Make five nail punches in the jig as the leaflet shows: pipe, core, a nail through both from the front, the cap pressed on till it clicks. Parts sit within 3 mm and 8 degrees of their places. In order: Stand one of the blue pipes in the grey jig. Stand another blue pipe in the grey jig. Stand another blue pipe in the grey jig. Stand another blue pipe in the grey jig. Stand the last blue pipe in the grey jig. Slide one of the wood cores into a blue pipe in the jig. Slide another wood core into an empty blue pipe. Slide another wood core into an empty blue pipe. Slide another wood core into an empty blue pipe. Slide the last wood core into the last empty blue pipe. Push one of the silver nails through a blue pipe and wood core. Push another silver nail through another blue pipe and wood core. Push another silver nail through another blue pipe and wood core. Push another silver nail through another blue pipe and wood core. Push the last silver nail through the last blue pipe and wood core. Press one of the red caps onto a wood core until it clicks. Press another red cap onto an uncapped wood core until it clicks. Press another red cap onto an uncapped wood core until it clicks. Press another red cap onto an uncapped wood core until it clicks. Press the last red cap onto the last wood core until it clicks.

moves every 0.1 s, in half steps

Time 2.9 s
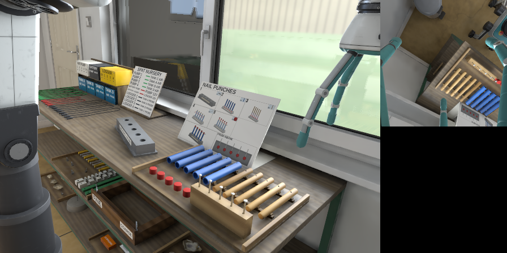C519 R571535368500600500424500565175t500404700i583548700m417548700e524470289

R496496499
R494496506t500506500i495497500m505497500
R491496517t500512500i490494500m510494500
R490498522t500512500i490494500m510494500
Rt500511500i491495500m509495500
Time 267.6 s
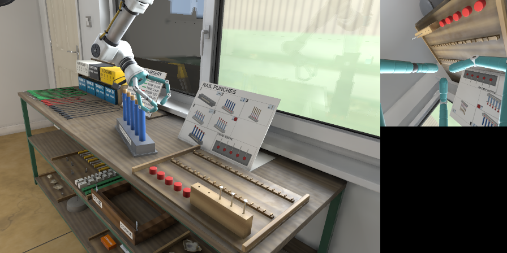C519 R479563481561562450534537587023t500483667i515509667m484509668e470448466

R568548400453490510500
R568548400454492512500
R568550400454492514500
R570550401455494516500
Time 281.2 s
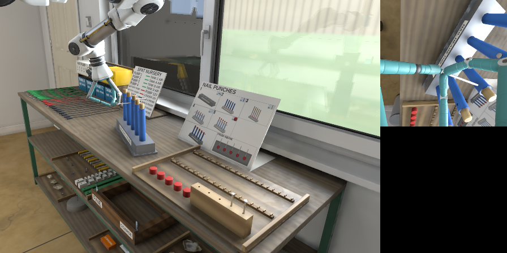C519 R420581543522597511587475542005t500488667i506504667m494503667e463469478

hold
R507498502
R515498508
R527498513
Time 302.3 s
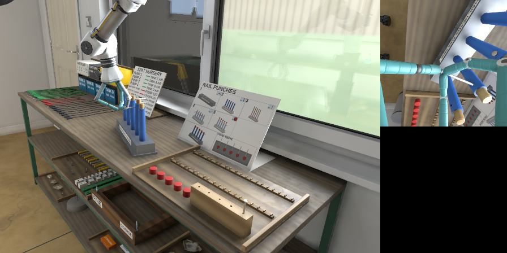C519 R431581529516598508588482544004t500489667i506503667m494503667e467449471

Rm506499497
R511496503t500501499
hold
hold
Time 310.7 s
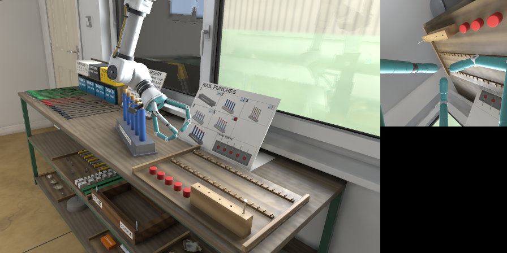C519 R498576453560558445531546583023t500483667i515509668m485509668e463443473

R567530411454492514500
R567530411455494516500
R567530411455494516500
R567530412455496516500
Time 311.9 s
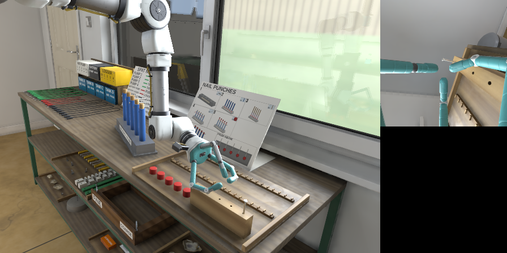C519 R531590408550521416503596526023t500483667i515509668m485509668e467485471

R549530435470504518500
R537526449477502513500
R522516468486502509500
hold
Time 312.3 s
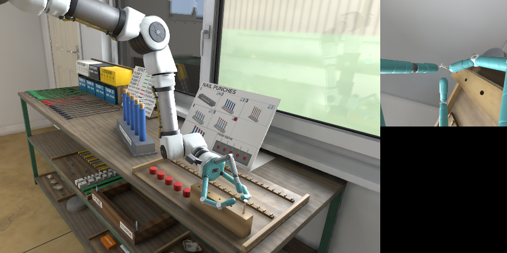C519 R539594399546513412495599512023t500483667i515509668m485509668e467499466

hold
hold
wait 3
R496496499
R494496502
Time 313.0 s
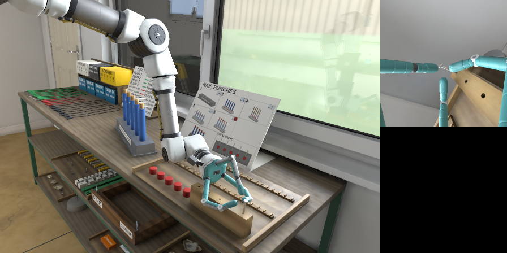C519 R539595398546512412494599511023t500483667i515509668m485509668e467500465

hold
hold
hold
hold
R503498489
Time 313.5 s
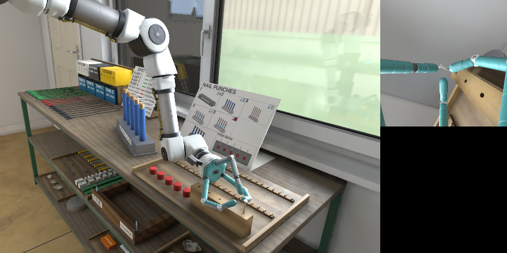C519 R539595399546512412494599511023t500483667i515509668m485509668e467500465

R508500479
R512500471
R512498471
R508498479
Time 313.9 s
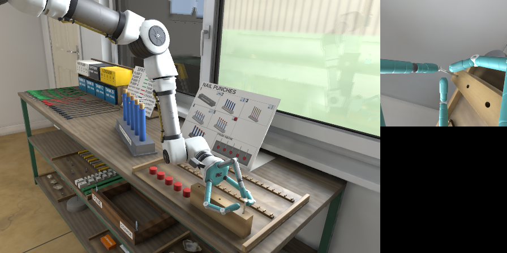C519 R541595395546512412494599511023t500483667i515509668m485509668e468501464

hold
hold
hold
hold
Rt500504501i496497500m504497500
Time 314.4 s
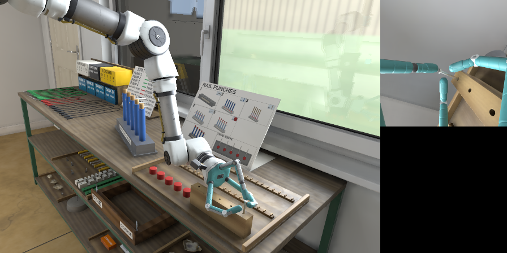C519 R541595394546512412494599511022t500483667i515509668m485509668e468502464

hold
Rt500505500i496497500m504497500
Rt500500499i495497500m505498500
Rm505498500
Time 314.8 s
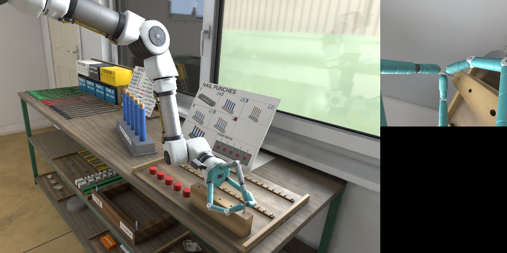C519 R541595394546512412494599511011t500486668i509505668m491505668e468502464

Ri495498500m505498500
Ri495498500m504497500
Rt500501500i499499499m501499499
Rt500504498i497498497m504498497
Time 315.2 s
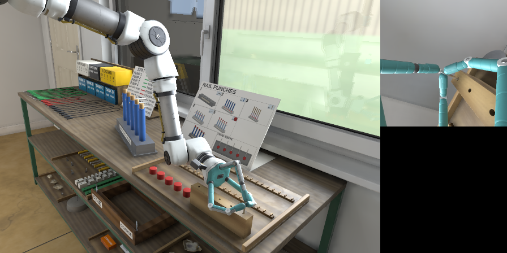C519 R541595394546512412494599511008t500485667i507504668m493503668e468502464

Rt500505498i495498496m505498496
R498492499
R498484499t500504498m505498497
R498472499
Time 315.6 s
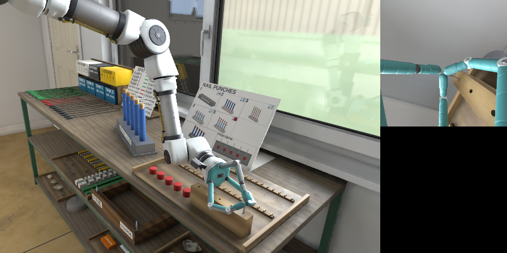C519 R541594394546512412494599511005t500488666i506503667m494503667e468501464

R498458499
R498444499m505498498
R498432501i495498498
R498422499
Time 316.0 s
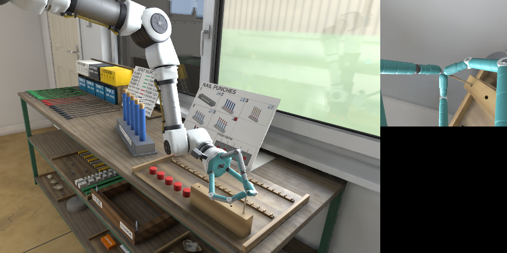C519 R541586394546513412494599511005t500488666i506503667m494503667e469493467

R498414499
R485422511505500496500
R462444533518500490500
R438466557529502487500t500502499
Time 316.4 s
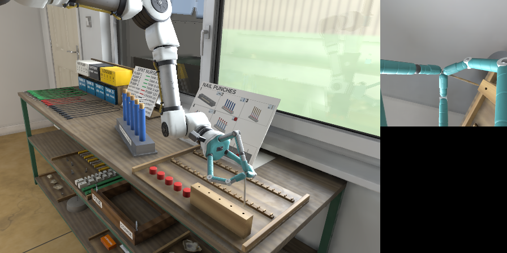C519 R538575397547516413497599516004t500488666i506503667m494503667e468480471

R420480573539502484500
R412484581545504482500
R409484584547506482500e483402514
R409484584547508482500e485404505
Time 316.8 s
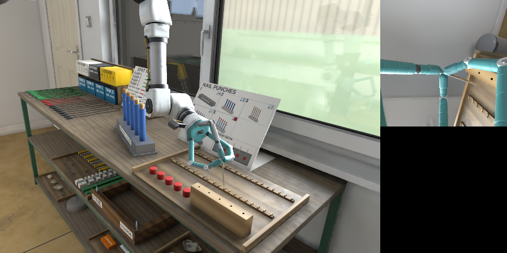C519 R527574409548530418505593537004t500488666i506503667m494503667e465463476

R408486583547510482500
R410486582547510483500
R410486582547512483500
R410484582548514485500
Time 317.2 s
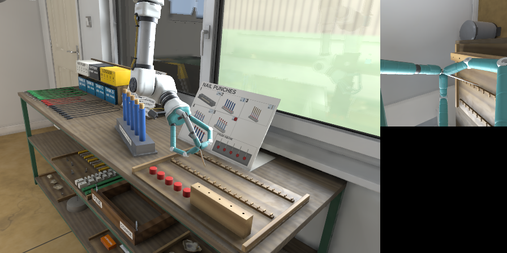C519 R510573425548548427518577562004t500488666i506503667m494503667e462447476

R410486582546516486500
R410486582546518488500m505499497
R409486580546518488500
R409486580547520490500
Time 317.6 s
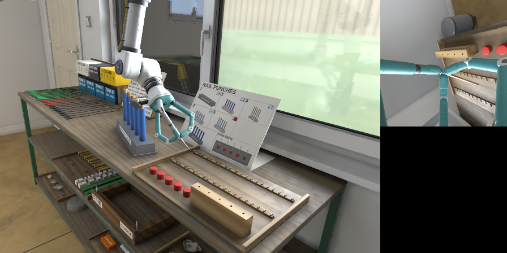C519 R495572439546563437530556577004t500488666i506503667m494503667e459435473

R409488580545520490500
R411488579546522492500
R411488579546522492500
R411488579544524495500
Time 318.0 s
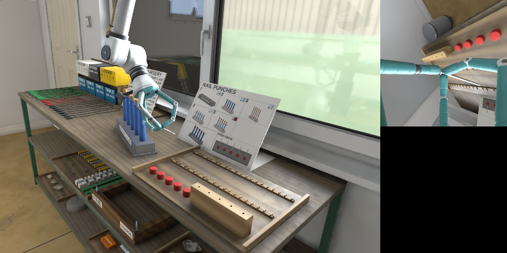C519 R481571454542575450542533585004t500488666i506503667m494503667e457426470

R411488579545524497500
R411488579544526499500i495498497e506478473
R413488579544528499500
R411488579544528501500
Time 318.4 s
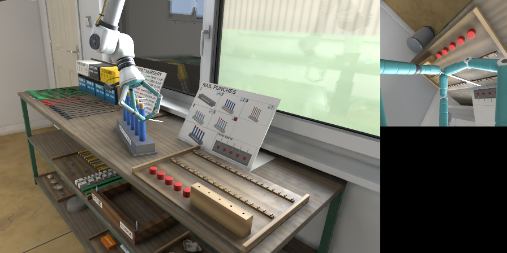C519 R466570468537586464555511583004t500488666i506503667m494503667e457422466

R411490579542528502500
R411490579543528504500m506499498
R413490579542530506500
R413490579542532508500
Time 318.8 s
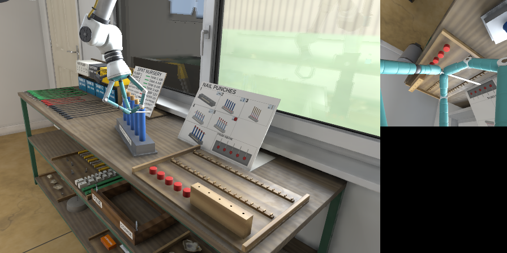C519 R453570481532592478566495575004t500488666i506503667m495504667e458421463

R413490579540532509500
R411494579540532509500m505499497
R413500579539532511500t500501500
R417516578538530514500
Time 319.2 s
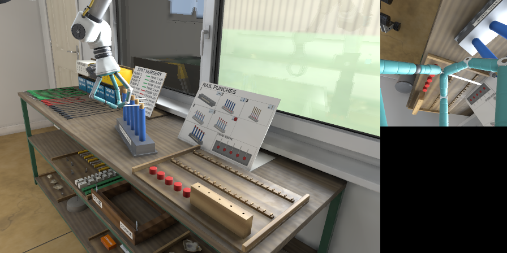C519 R437569497524597496580483557005t500488666i506503667m495504667e461424463

R426538573533528513500
R445554561529522512500t500502499
R474558546519516509500
R494544527
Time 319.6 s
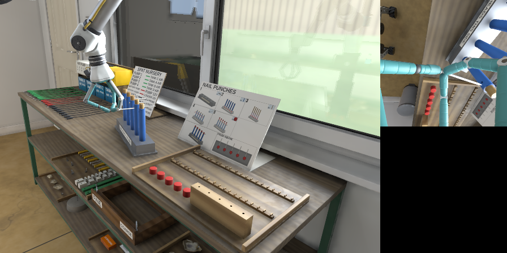C519 R429578508518598507588480544004t500488666i506503667m495504667e464436467

R502524512i494499497
hold
R499502498
hold
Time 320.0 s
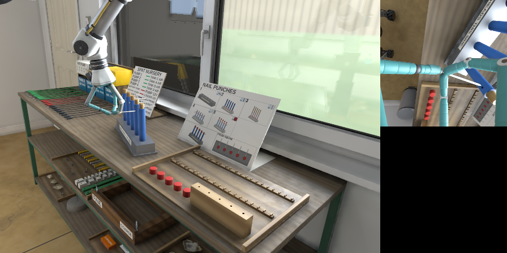C519 R429580509518598508588480543005t500488666i506503667m494504667e465439468

R499498496502500499500
hold
hold
hold
hold
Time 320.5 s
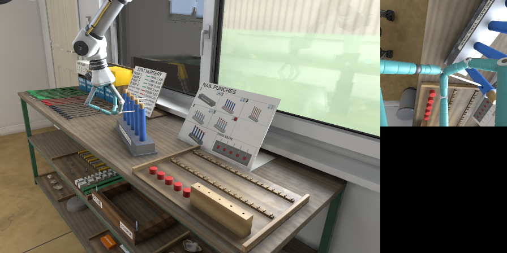C519 R429580509518598509588480543005t500488666i506503667m494504667e465439468

hold
R501498496
hold
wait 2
R504498501500504500500
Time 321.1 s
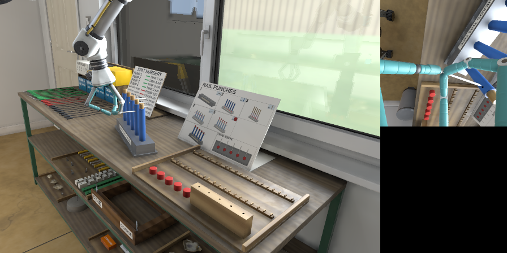C519 R429580509518598509588480543005t500488666i506503667m494504667e465439468

R507498504501506498500
R510500505501506498500i495499498
R509502501
R508504500
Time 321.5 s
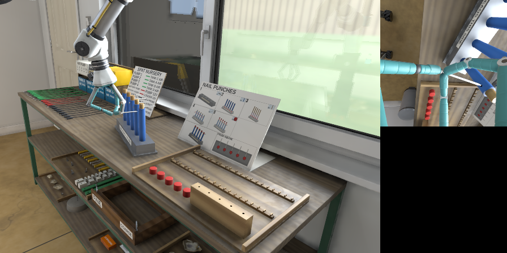C519 R431581510519598509589479540005t500488666i506503667m494504667e465439468

R508504498i494499497
R508502500
R509498501
R511496503
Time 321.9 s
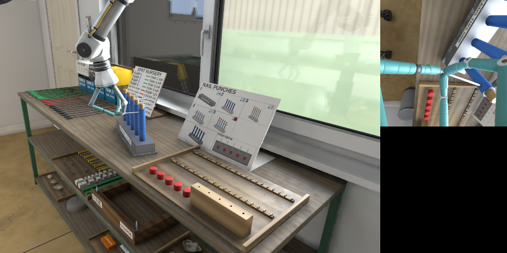C519 R432581511519598509589479540005t500488666i506503667m494504667e465439468

R511496503
hold
hold
hold
hold
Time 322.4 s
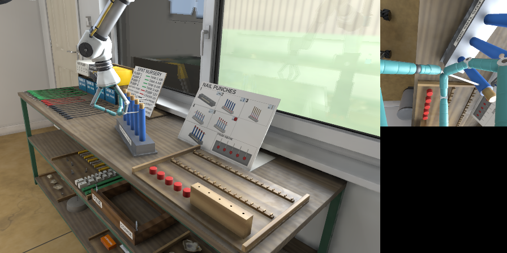C519 R434581511519598509589479540005t500488666i506503667m494504667e465438468

R509498503
R519498509
R529498514i495499498
R536496516
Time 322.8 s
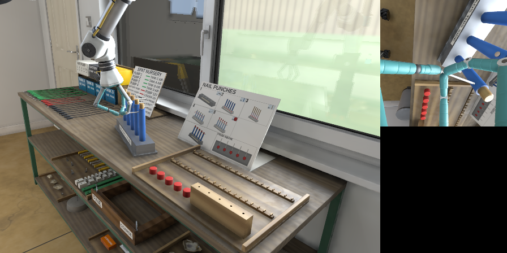C519 R437581513519598509589479540005t500488666i506503667m494504667e465438468

R536496516
R534496515i494499497
R524498509
hold
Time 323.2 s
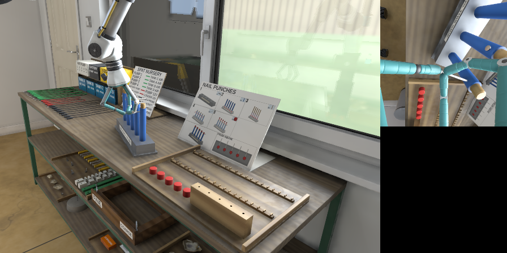C519 R442581516519598508589479540005t500488666i506504667m494504667e464436467

hold
hold
hold
Rt500501500i497499499m503499499
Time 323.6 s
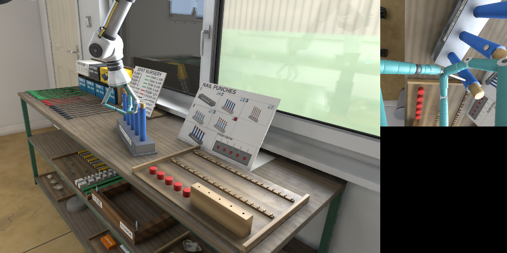C519 R442581516519598509589479540005t500488666i506504667m494504667e464436467

Rt500499500i499500500m501500500
Ri501501500m499501500
Rt500498500i501501500m499501500
Rt500498500i502501500m498501500
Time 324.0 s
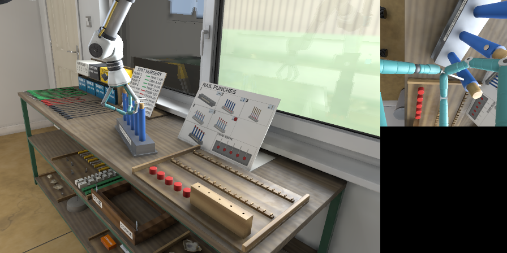C519 R442581516519598509589479540008t500486667i508504667m493505667e464436467

Rt500497500i502501500m498501500
Rt500496500i507504500m493504500
Rt500498501
hold
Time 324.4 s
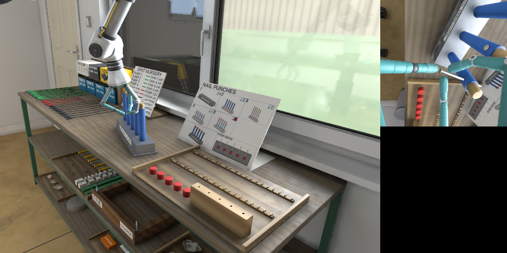C519 R442581516519598509589479540020t500483667i514508668m486508667e464436467

hold
R499498496503498495500
R496500495505494488500
R489502491509494483500
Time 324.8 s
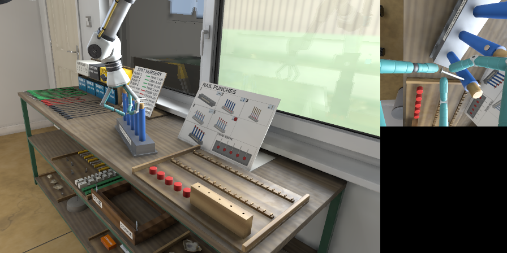C519 R442581516523597510587475542021t500483668i515508668m486509668e464436467

R482500489510496478500
R475498487511498476500
R473498485513498475500
R475498487513500475500
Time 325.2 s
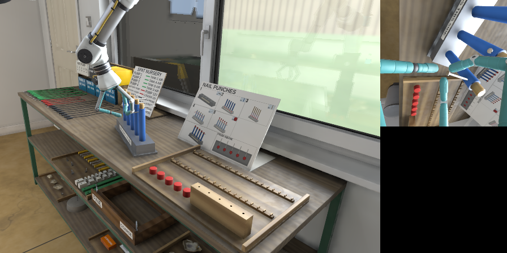C519 R440581514535592517583461541021t500483668i515508668m486509668e465443470

R479500487513500475500
R483500491511500480500
hold
hold
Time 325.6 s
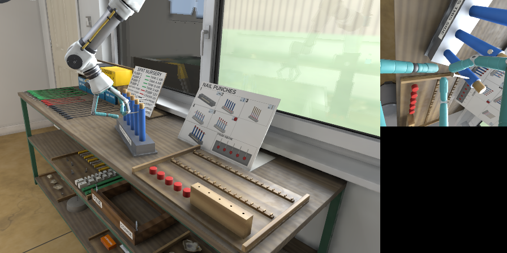C519 R438581514544587521578451539021t500483668i515508668m486509668e465451474

hold
hold
hold
R502498499t500505500i496497500m504497500
R506498500
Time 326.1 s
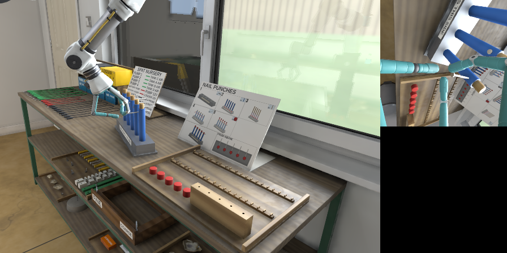C519 R438581514544587522578451538016t500486668i513507668m488507668e465452474

R511496503t500505500i496498500m504497500
R514496504t500503498i497499498m503498498
R521496508502500499500t500507496i491495495m509495495
R529498512t500502499i498499499m502499499
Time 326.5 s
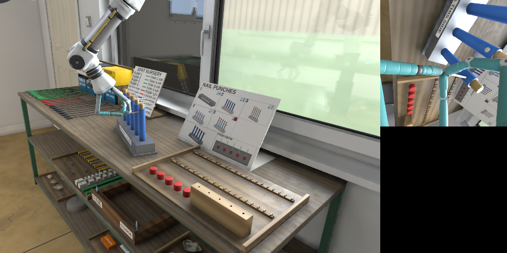C519 R441581515545587522578450538001t500493665i506503664m494503664e465450474

R536498516t500504498i495497498m505497498
R541498517t500497503i503502503m497502503
R543496518
R544496520
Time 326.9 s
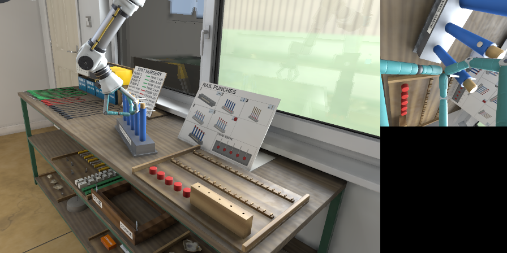C519 R447581518545587522578450538006t500490668i508505667m492504667e464447473

R538496515
R531498513m499501500
R521498508
R514498504
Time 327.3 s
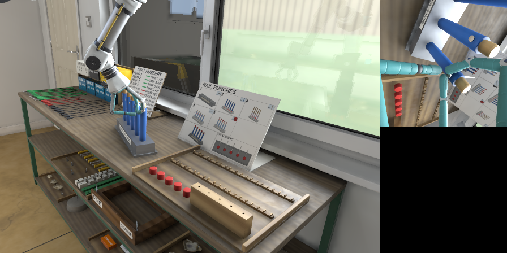C519 R452581521545587522578450538008t500490668i509505667m491505667e464444472

hold
hold
hold
R484486490t500497500i503502500m498502500
R468472483t500493500i507505500m493505500
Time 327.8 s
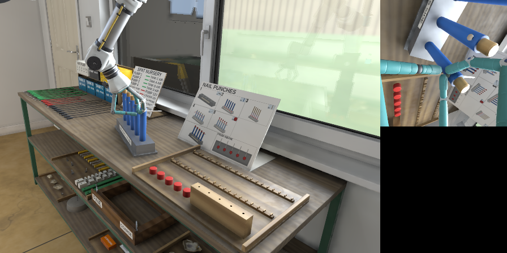C519 R453581521545587522578450538009t500489668i509505668m490505667e464444471

R458442477i507504500
R458414477i504502500m496502500
R472388483
R484376490i499500500
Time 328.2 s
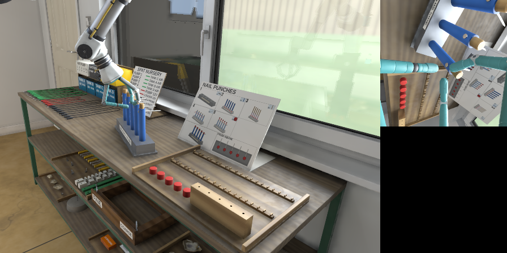C519 R446569518544587523578450538023t500483668i516509668m484509667e464436468

R494376494
R497384497
R499404496
R499426496
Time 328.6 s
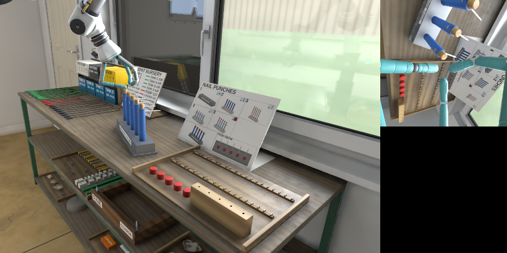C519 R446551518545587523578450538023t500483668i515509667m484509667e462421459

R499454496
hold
hold
hold
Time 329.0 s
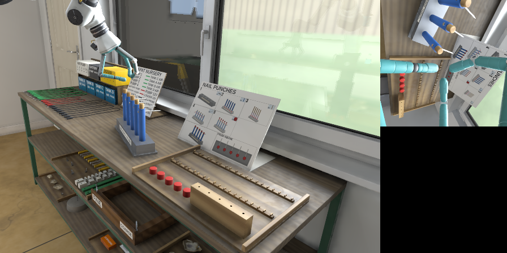C519 R446545517544587522578450538023t500483668i515509667m484509667e461417456

hold
Rt500496504i503501504m498501504
Rt500480519i516509519m485509519
Rt500451530i541523531m460523531
Rt500436525i551529526m449529526
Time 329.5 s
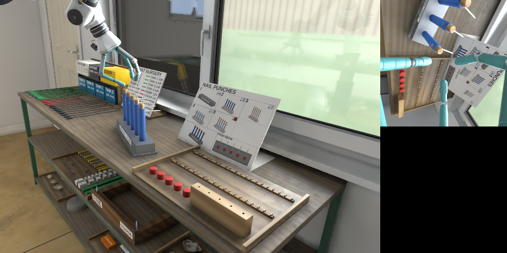C519 R446545517545587522578450538068t500458689i534520689m466520689e461417456

Rt500448511i543525512m457525512
Ri528516501m472516501
Rt500490499m486508499
hold
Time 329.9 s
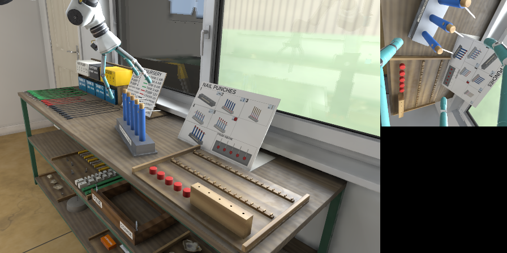C519 R446545517545587522578450538175t500406700i582547700m418548700e461417456

hold
R505498488t500505500i495497500m505497500
R510498478t500511500i490495500m510494500
Rt500511500i491495500m510494500
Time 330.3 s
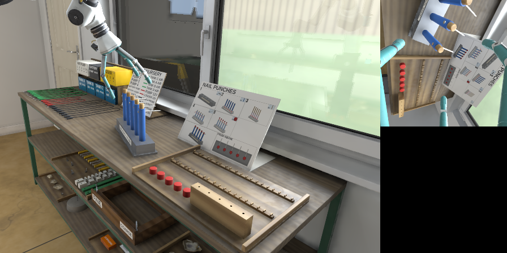C519 R447545516545587522578450538162t500413700i575544700m424544700e461417455

R506496486t500511499i491495499m509495499
Rt500511500i491495500m509495500
Rt500511500i491495500m510494500
Rt500512500i490494500m510494500
